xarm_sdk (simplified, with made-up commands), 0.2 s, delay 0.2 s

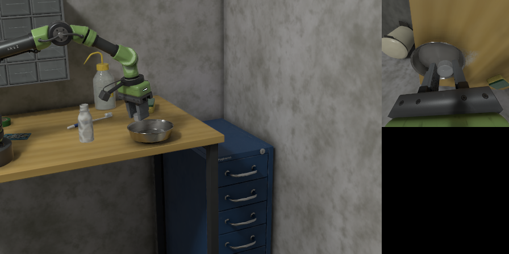R 352 -297 86, 16 -3 -99, 19 98 0, 31. Camera -931 -1252 563, 81 49 -31, 51 -86 -2
arm.set_servo_cartesian([352.1, -297.0, 85.7, 179.8, 9.3, 169.1])
arm.set_gripper_position(277)

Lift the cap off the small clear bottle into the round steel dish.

arm.set_servo_cartesian([359.0, -309.5, 37.1, 180.2, 9.7, 168.1])
arm.set_gripper_position(242)
